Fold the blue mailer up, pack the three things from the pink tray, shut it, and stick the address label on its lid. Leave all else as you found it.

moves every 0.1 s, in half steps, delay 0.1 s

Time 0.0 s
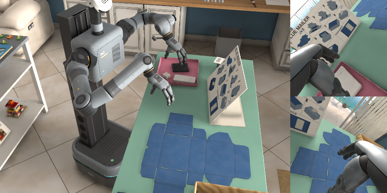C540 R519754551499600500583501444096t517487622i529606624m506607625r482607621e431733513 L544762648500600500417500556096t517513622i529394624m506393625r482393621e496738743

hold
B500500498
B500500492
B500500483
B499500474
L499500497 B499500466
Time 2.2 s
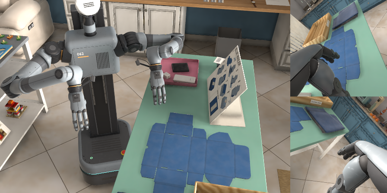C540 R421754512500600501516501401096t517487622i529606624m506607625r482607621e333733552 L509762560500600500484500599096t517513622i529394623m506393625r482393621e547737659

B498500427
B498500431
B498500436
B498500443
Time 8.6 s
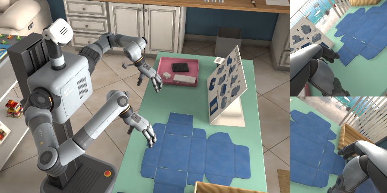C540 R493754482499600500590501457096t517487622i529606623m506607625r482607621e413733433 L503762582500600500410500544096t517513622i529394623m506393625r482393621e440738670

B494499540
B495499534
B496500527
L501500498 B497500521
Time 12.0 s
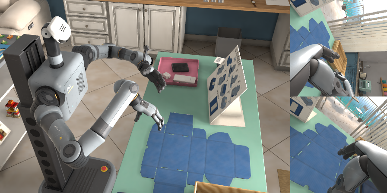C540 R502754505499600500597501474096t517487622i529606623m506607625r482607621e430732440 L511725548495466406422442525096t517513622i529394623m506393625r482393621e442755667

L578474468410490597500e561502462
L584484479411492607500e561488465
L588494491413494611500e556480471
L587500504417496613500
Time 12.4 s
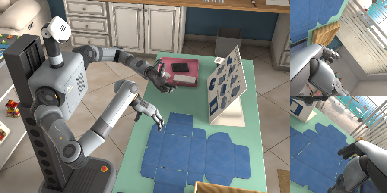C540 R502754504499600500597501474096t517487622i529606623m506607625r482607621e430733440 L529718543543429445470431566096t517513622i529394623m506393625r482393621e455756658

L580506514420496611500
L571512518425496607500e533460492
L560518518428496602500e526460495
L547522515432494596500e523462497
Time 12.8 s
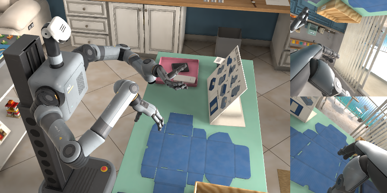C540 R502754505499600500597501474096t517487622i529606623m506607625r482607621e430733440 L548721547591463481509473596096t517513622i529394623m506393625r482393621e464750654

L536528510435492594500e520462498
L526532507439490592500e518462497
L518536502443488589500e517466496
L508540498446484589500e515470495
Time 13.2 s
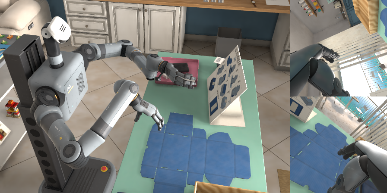C540 R502754505499600500597501474096t517487622i529606623m506607625r482607621e430733440 L555730550596525491502526597096t517513622i529394623m506393625r482393621e468743653

L502544497450482585500e516466493
L495544497457478582500e511470497
L490548496461474579500e514470492
L485548498468472574500e511474493
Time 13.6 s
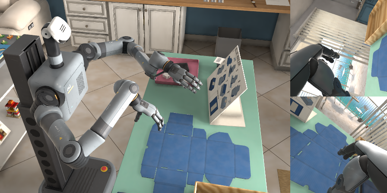C540 R502754505499600500597501474096t517487622i529606623m506607625r482607621e430733440 L554741549566574486463548580096t517513622i529394623m506393625r482393621e471736652

L483550501476470570500e513472489
L480548502481470566500e513472489
L477544503486468562500e511478490
L476540504492470556500e513478487
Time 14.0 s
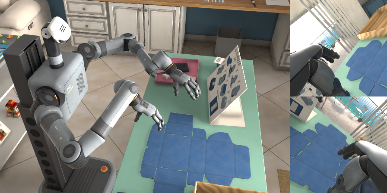C540 R502754505499600500597501474096t517487622i529606623m506607625r482607621e430733440 L549753549525595482425531559096t517513622i529394623m506393625r482393621e474731650

L475536506496472549500e512476488
L477532507498474541500e506484494
L480524506501478533500e508484491
L482520506500482526500e507486493
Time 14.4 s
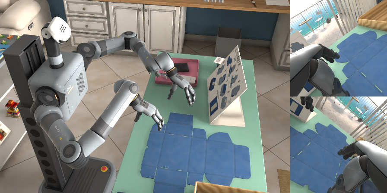C540 R502754505499600500597501474096t517487622i529606623m506607625r482607621e430733440 L543760550495598480409504540096t517513622i529394623m506393625r482393621e476726648

L484514507501486522500e502494497
L490510505502490515500e501492498
L494504501502494508500e501492498
L497502501
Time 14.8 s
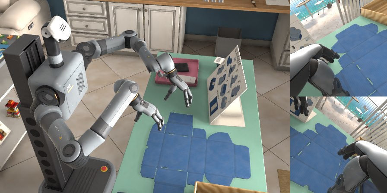C540 R502754505499600500597501474096t517487622i529606623m506607625r482607621e430732440 L540764552483597480405490531096t517513622i529394623m506393625r482393621e477724647

hold
L500500500
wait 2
R499500502502500501500
R498502508506502501500
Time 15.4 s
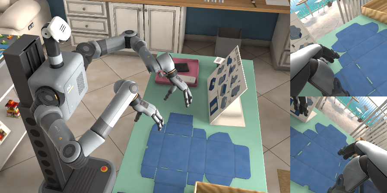C540 R502754505499600500597501474096t517487622i529606623m506607625r482607621e430733440 L540763552483597480405489530096t517513622i529394623m506393625r482393621e477724647

R495504516513502501500e497500498
R492506525521504504500e495500497
R489504533529506506500e495500497
R487504541537508509500e491504495
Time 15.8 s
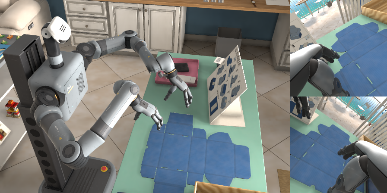C540 R501755508498600509596505473096t517487622i529606623m506607625r482607621e430733440 L540763552483597480405489531096t517513622i529394623m506393625r482393621e477724647

R484502549544512513500e493502496
R480496556551516517500e493500496
R478488559559520522500e488506493
R478480562566524526500e485506491
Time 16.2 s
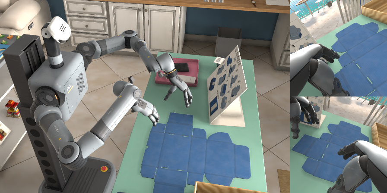C540 R497755520492591540592522469096t517487622i529606623m506607625r482607621e428733439 L540763552483597481405489531096t517513622i529394623m506393625r482393621e477724647

R480468563572530532500e485504491
R482456560575536542500e485504491
R489442552580540549500e485508493
R501432540584544558500e485506493
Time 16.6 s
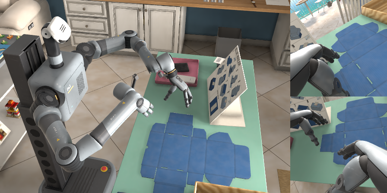C540 R493747535488556582575559471096t517487622i529606623m506607625r482607621e426734437 L540763552483597480405489531096t517513622i529394623m506393625r482393621e477724647

R515424526588550568500e484506492
R531418507591554577500e480506490
R545420488593554585500e477504488
R561426465593554592500e478504489
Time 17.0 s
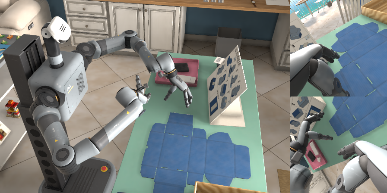C540 R497729541512494599530595502096t517487622i529606623m506607625r482607621e422735436 L540763552483597480405489531096t517513622i529394623m506393625r482393621e477724647

R579440443595556598500e481510493
R592458423597556602500e479510492
R603480401600558601500e479506492
R610508378599562598500e477506491
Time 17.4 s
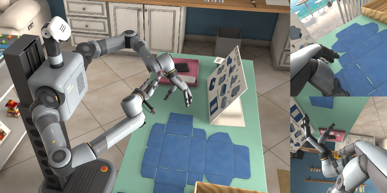C540 R515714529567462564479573566096t517487622i529606623m506607625r482607621e418735434 L540763552483597480405490531096t517513622i529394623m506393625r482393621e477724647

R610536359596568592500e479504492
R597558349589570585500e484496492
R574566348581568575500e482492491
R544554363572562563500e480488490
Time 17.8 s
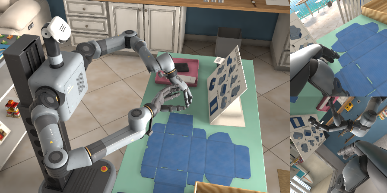C540 R538722498600499503497497600096t517487622i529606623m506607625r482607621e415735432 L540763552483597480405489531096t517513622i529394623m506393625r482393621e477724647

R520534383561554554500e480482490
R502516405554546545500e480476490
R491512422551540543500e482474491
R486520431551538543500e485480493
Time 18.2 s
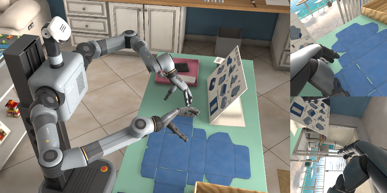C540 R544732471586545475544460580096t517487622i529606623m506607625r482607621e411731430 L540763552483597480405489531096t517513622i529394623m506393625r482393621e477724647

R480536436552540546500e489486495
R474554442554542550500e497492498
R468564452555542552500e498496499
R464566464552540553500e500498500
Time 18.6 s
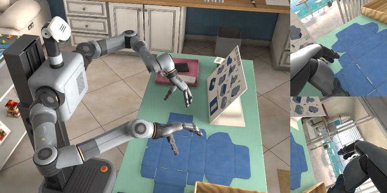C540 R539739458562575477574455550096t517487622i529606623m506607625r482607621e408728429 L540763552483597480405489531096t517513622i529394623m506393625r482393621e477724647

R459560475547536550500
R457554486543532545500
R458546493536528541500
R461536499531524538500
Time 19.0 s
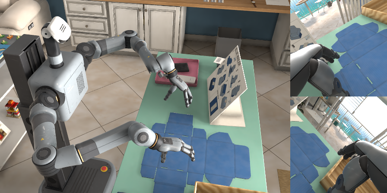C540 R528755452521598501598479507096t517487622i529606623m506607625r482607621e408727429 L540763552483597480405489531096t517513622i529394623m506393625r482393621e477724647

R464526501525520532500
R470520503520514524500
R476516504516510519500
R483510504511508513500
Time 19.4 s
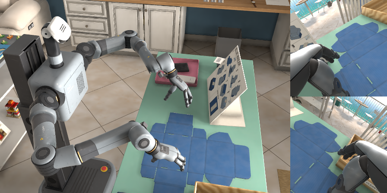C540 R520762453499598520599503490096t517487622i529606623m506607625r482607621e407727429 L540763552483597480405489531096t517513622i529394623m506393625r482393621e477724647

R491504504505504508500
hold
hold
hold
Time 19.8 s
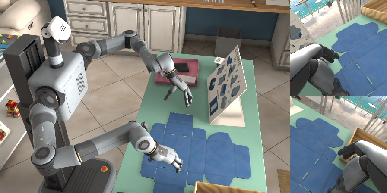C540 R517763454494597525599510486096t517487622i529606623m506607625r482607621e407726429 L540763552483597480405489531096t517513622i529394623m506393625r482393621e477724647

hold
Lr501508501
R500500500 Lr503537497
Lr505562472
Lr504553453
Lr501526453
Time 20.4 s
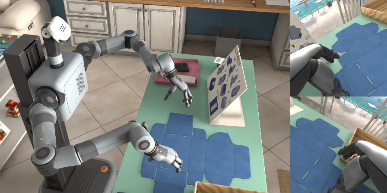C540 R517763454494597525599510487096t517487622i529606623m506607625r482607621e407727429 L540763552483597480405489531096t517513622i529394623m506393625r486434615e477724647

hold
hold
Lr500500497
hold
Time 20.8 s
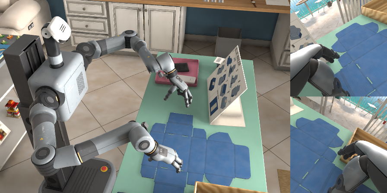C540 R517763454494597525599510487096t517487622i529606623m506607625r482607621e407727429 L540763552483597481405489531096t517513622i529394623m506393625r487460569e477724647

Rr501492501
Rr503463497
Rr505438472
Rr504448451
Rr501474456
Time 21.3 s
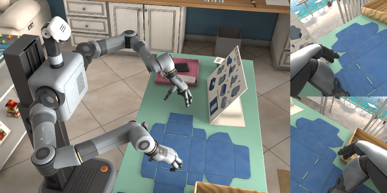C540 R517763454494597525599510487096t517487622i529606623m506607625r486566615e407727429 L540763552483597481405489531096t517513622i529394623m506393625r487460567e477724647

hold
Rr500498493
Rr500500495
R509518501503502499500t500502500i500499500m500499500r500501495 L509516496497498501500t500498500i500501500m500501500r500500499
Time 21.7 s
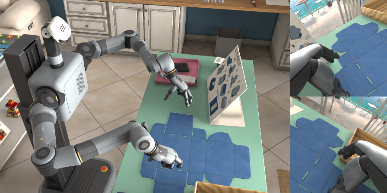C540 R517763454494597525599510487096t517487622i529606623m506607625r487540571e407727429 L540763552483597481405489531096t517513622i529394623m506393625r487460567e477724647

R529548502506502499500t500508502i500496501m500496500r500500496 L524548491494496499500t500492502i500504501m500504500r500499498
R545572504507502497500t500504501i500498501m500497500r500500499 L536574487491496499500t500495502i500502501m500503500r500500499
R549580504508504495500t500499500i500501500m500499500 L539584486491494499500t500501500i500499500m500501500
R543582503505504496500t500497499i500501500m500501500 L535582489492494498500t500503499i500499500m500499500r500500501
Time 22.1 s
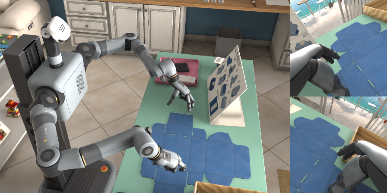C540 R522772454495596528599509486095t517492623i529603624m506604625r487540566e412732431 L544772550483596477405491529095t517508623i529397624m506396625r487460566e478729645

R535580500503502495500 L530580490495496497500t500503499
R527580498502502497500 L524576491497498498500
R521574496t500499500 L519572495
R513560498 L513560498498498499500
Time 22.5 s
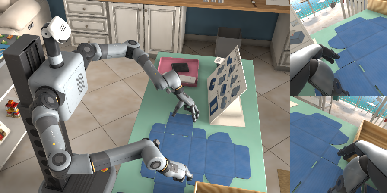C540 R531789454498595532598508484096t517489622i529604624m506605625r487540567e418741435 L551789547485595472404493527096t517511622i529396624m506395625r487460567e479738640

R506540499 L504540500
R500522500 L500520500e498506499
Le500498500
L500502500
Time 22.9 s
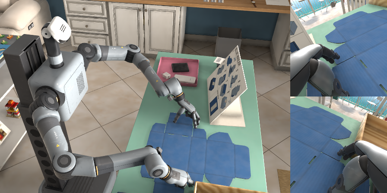C540 R532799454498595532598508484096t517489622i529604624m506605625r487540567e419745437 L552799547485595472404493526096t517511622i529396624m506395625r487460567e479742638

hold
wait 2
R500502500 L500500500
R500504500 L500502500
L500504500
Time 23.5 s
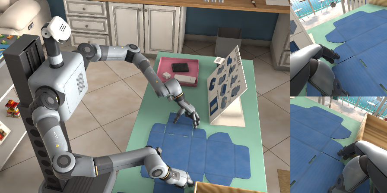C540 R532799454498595532598507484096t517489622i529604624m506605624r487540567e419745437 L552799547486595472404493526096t517511622i529396624m506395625r487460567e479742638

L500504500
hold
hold
B496500500
B484500500
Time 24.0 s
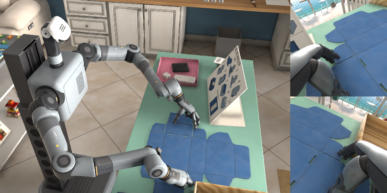C540 R532799454499595531598507484096t517489622i529604624m506605624r487540567e419745437 L552800547486595472404494526096t517511622i529396624m506395624r487460567e479743638

Rm500499501 B468500500
B455500501
Rm500493502 Lm500506502 B450500501
Rm500492502 B453500501
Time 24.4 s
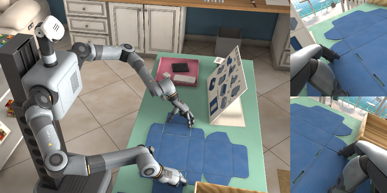C540 R522799457499595531598506484096t517489622i529604624m506610624r487540567e407745440 L541800550486595472404494526096t517511622i529396624m506391623r487460567e467743641

Lm500504501 B464500500
B480500500
hold
Rm500498500 Lm500501500
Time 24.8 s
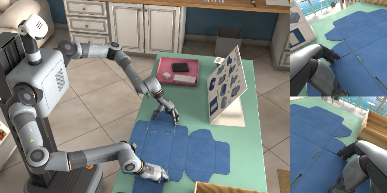C540 R505799462499595531598506484096t517489622i529604624m506604625r487540567e393745444 L525799554486595472404494526096t517511622i529396624m506396625r487460567e452743645

hold
Rm500502500 Lm500497500
Rm500504500 Lm500496499
Lm500496499
